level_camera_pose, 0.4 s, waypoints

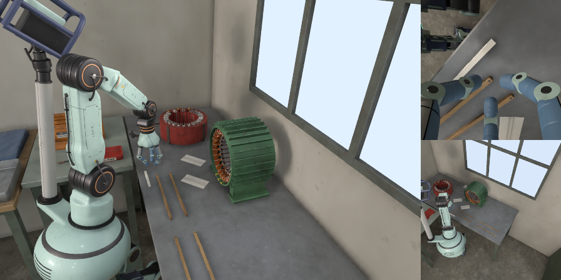R -247 736 1084, 4 100 -5, 83 0 55, 26, tips 0 -21 146, 18 11 147, -18 11 147. Base. Camera 810, 1 50 87, 100 -2 0
R438684521504600495583500555026t500500500i500500500m500500500 B500500500

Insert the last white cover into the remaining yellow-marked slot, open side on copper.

R432688524503600493594500534026m501500500
